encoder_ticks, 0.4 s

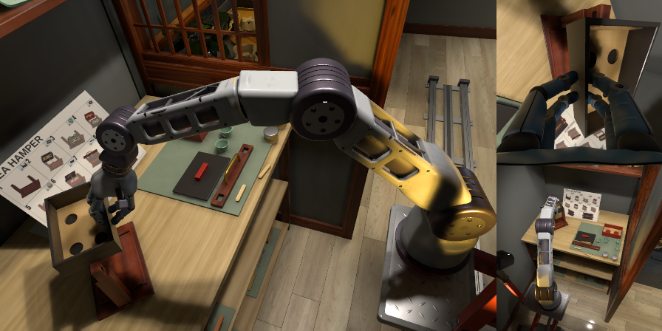R joints -17 41 63 12 51 -37, 1047 274 234, 36 28 -89, 58 68 45, 2, tips 18 -8 146, 18 10 147, -18 10 147, -18 -8 146. Torso joints 338. Base. Camera 513 559 856, 31 -61 -72, -93 -36 -10
1852,2514,2770,2189,2624,1626,2,18,-8,146,18,10,147,-18,10,147,-18,-8,146,338,0,0,2048

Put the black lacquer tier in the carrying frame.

1860,2522,2768,2219,2630,1611,0,18,7,139,18,-15,134,-18,-14,134,-18,14,135,338,0,0,2048
